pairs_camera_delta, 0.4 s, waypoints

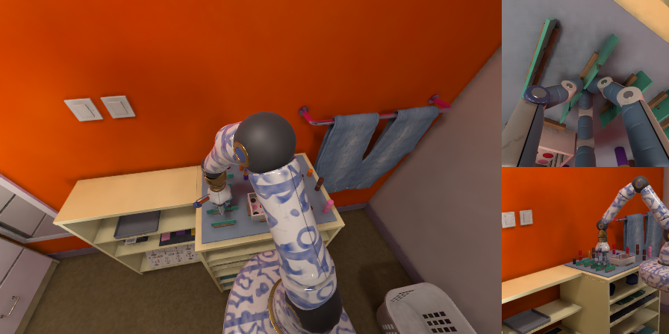R -118 168 765, 0 68 74, -17 -73 67, 5, tips 0 -12 147, 9 5 148, -8 5 148. Base. Camera 1551, 0 -68 -73

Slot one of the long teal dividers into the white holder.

position x=+3 y=-10 z=-10 grip=+25 thumb thumb_x=+0 thumb_y=+27 thumb_z=-18 index index_x=-32 index_y=-19 index_z=-28 middle middle_x=+32 middle_y=-19 middle_z=-29 | base forward=+0 left=+0 turn_left=+0.0
